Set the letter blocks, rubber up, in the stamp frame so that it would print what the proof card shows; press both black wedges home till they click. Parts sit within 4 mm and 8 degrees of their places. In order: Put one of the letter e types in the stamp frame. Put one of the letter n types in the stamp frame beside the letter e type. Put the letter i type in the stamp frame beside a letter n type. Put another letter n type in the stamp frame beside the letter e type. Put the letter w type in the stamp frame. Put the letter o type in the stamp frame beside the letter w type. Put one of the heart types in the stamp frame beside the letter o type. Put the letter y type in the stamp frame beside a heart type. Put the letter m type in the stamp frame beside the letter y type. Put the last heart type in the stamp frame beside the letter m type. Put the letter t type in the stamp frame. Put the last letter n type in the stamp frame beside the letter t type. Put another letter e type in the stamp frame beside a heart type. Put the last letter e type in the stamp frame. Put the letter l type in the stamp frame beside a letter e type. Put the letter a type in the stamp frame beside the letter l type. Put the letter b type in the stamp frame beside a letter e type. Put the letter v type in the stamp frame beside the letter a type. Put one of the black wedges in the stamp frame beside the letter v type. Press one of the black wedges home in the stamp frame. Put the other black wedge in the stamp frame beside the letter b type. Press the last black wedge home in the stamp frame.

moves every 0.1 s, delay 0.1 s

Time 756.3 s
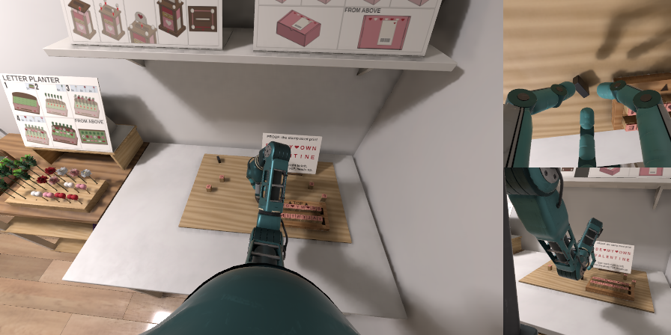C550 R508661358509597475566476429029t500477653i519511652m480512652e508629300

R490509506480519482500t500502500i499499500m502499500
R493512503486514482500t500503499i497498499m503498499
R496511500492508486500t500506498i493496497m506496497
R497508500496504491500t500501500i499500500m501500500
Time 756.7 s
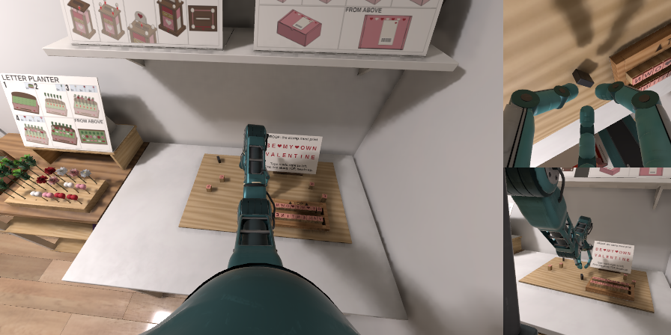C550 R505664359521585451541447426023t500480652i517510652m483510652e500619310

R499505500498502495500t500503499i496498498m504498498
Rt500497502i504503503m496502503
R500500500i504502502
Rm496502502
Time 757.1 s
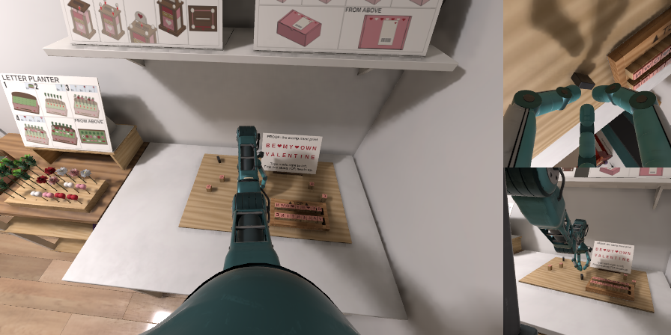C550 R505666359525582448535442426021t500481652i516509652m484509652e499618310

Rt500504501
Rt500504501
Rt500504501
Rt500505500
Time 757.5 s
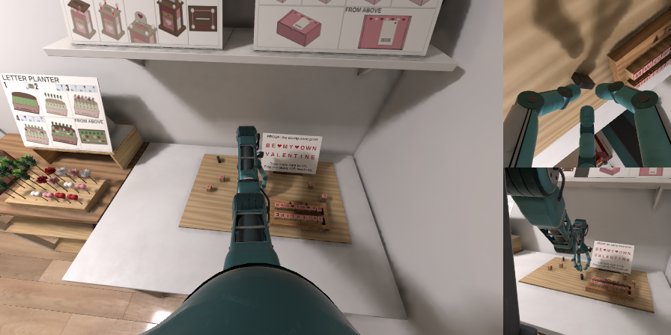C550 R505666359525582448535443426022t500484653i518510652m482510653e499618310

Rt500506499
hold
hold
hold
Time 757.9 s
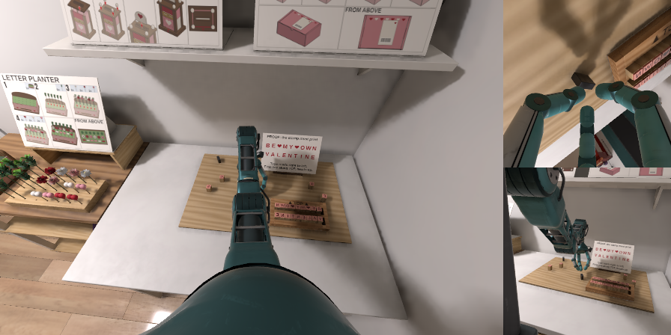C550 R505666359525582448535443426018t500490653i518510652m482510653e499618310

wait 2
R500508501500501503500
R500516501499502504500
R501517500499502503500
R501515500
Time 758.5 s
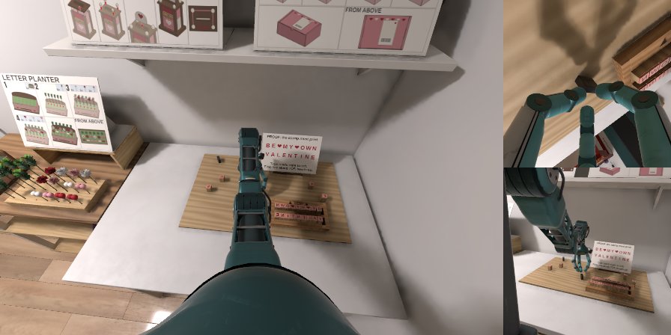C550 R505671359521582447536443426018t500490653i518510652m482510653e500617311

R500512500
R500508500
hold
R500501500
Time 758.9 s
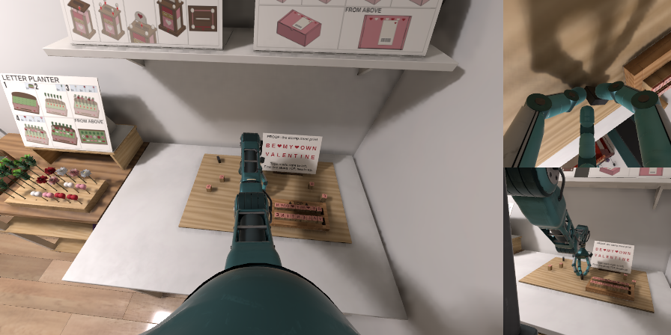C550 R505674359521582447536443426018t500490653i518510652m482510653e501618311

hold
hold
Ri497498500m503498500
hold
hold
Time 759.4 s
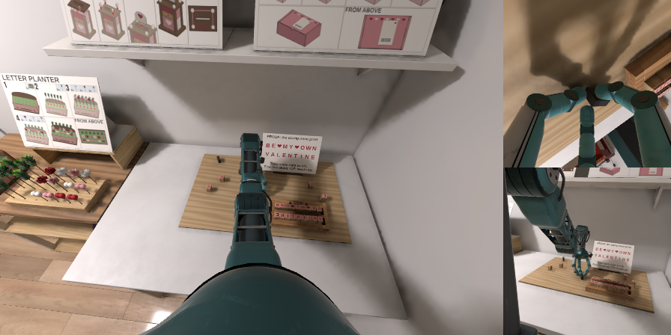C550 R505675359521582447536444426015t500490653i516509653m484509653e500618310

Ri497498500m503498500
Ri497498500m503498500
Ri497498500m503498500
Ri497498500m503498500
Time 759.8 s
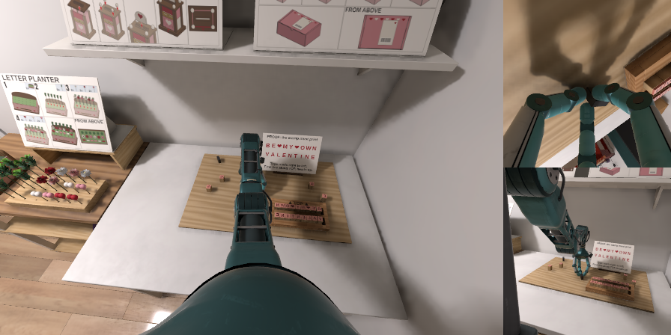C550 R505675359521582447536444426011t500490653i513508653m487508653e500618310

Ri497498500m503498500
Ri497498500
Ri496498499m504498499
Ri495497498m505497498
Ri493496497m506496497
R500499500m507496497
R500492500
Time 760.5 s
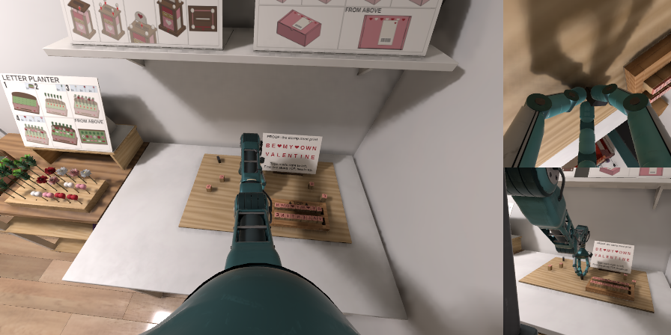C550 R505674359521582447536444426009t500490652i512507654m488507654e500618311

R500483500500499501500
R500469501502496506500
R499459501504491514500
R499462501509483523500
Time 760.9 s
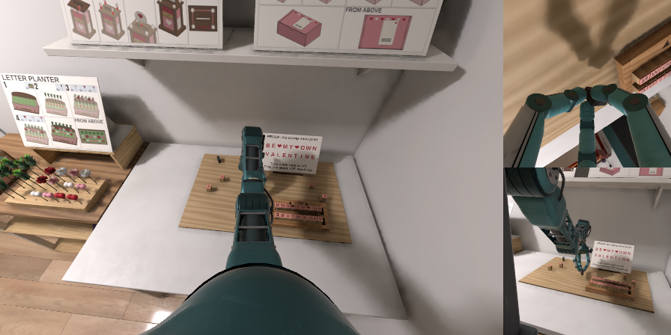C550 R504662360516586451546450427009t500490652i512507654m488507654e503618310

R498471501514475530500
R498480499518471533500
R498487497520470533500
R498494495521472534500
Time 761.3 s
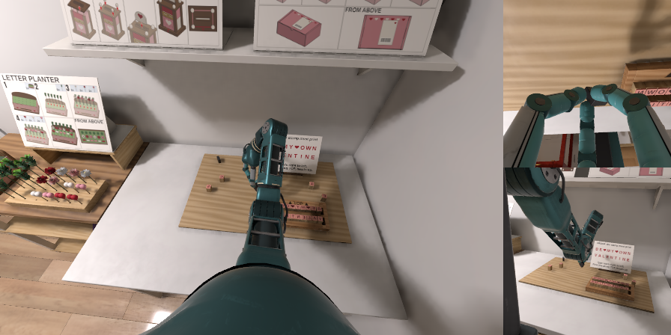C550 R503653360489597477585498448009t500490652i512507654m488507654e513623305

R497498493522475535500
R498504491523480538500
R499509489522486540500
R499518489519494540500
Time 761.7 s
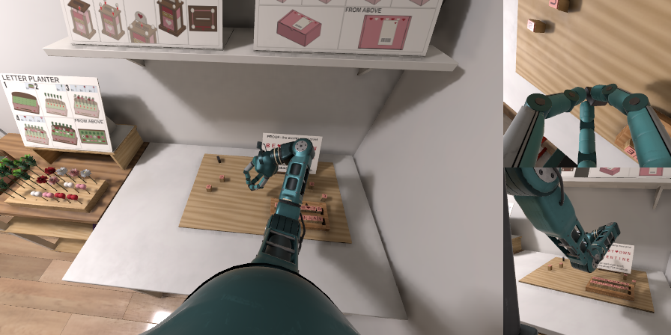C550 R500654357443582498581556484009t500490652i512507654m488507654e523629295

R499525491515500536500
R499528495508502522500
R499527499503501509500
R499521500
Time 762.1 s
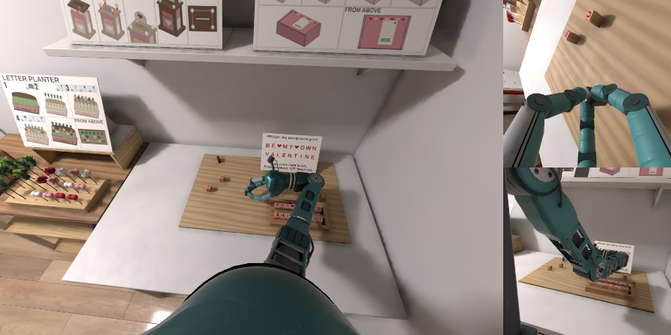C550 R499665355417556509555583494009t500490652i512507654m488507654e527631292

R500513500499500499500
R501506500
hold
R500500500500500499500
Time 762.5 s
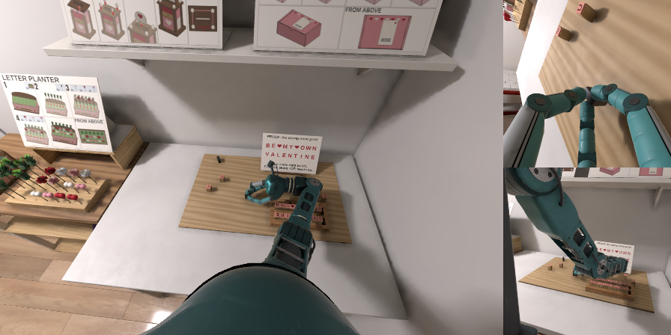C550 R499668355418557508556582494009t500490652i512507654m488507654e528630293

hold
hold
hold
R500502500
R500505500
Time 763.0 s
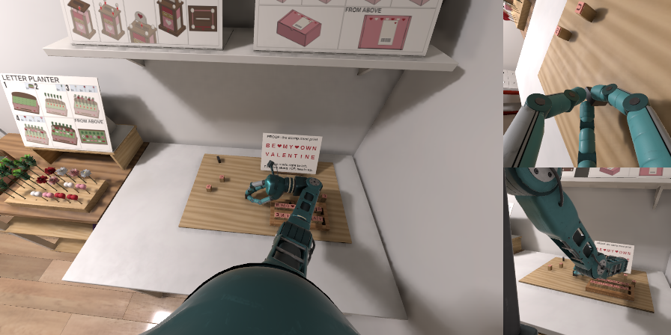C550 R499668355418557508557582494009t500490652i512507654m488507654e528630293

R500505500
R500504500
R500503500
hold
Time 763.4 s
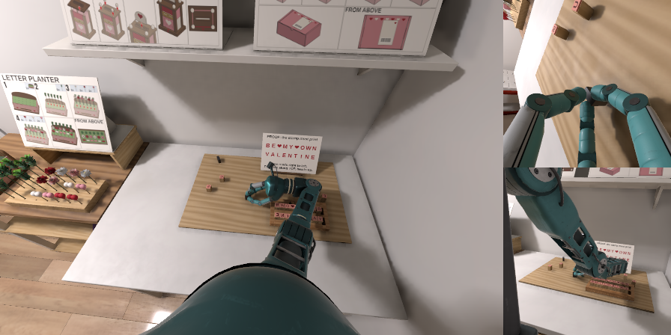C550 R499670355418557508557582494009t500490652i512507654m488507654e528629294

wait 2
Ri503502500m497502500
hold
Ri503502500m497502500
Ri503502500m497502500
